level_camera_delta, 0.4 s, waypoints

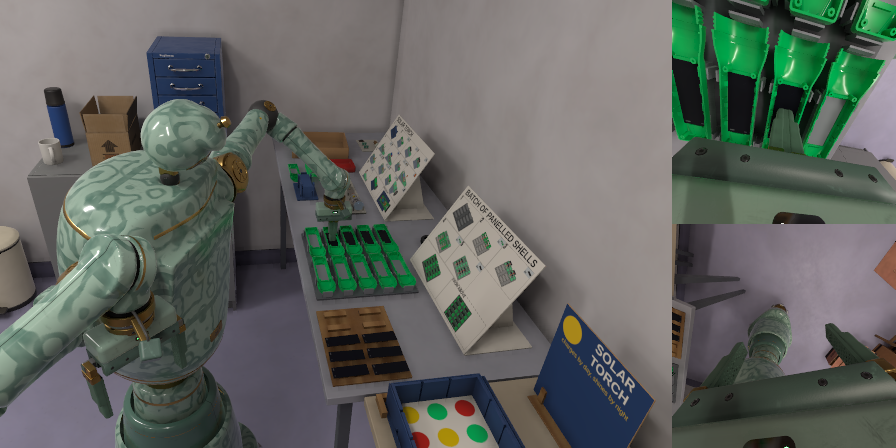R -248 578 500, 2 100 0, -64 1 -77, 110. L 35 857 1372, 0 100 1, -98 1 -18, 0. Base. Camera 895, 3 51 86, 100 -6 0

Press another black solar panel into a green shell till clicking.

R502500502500500500500 L500482500500500501500 B500500500
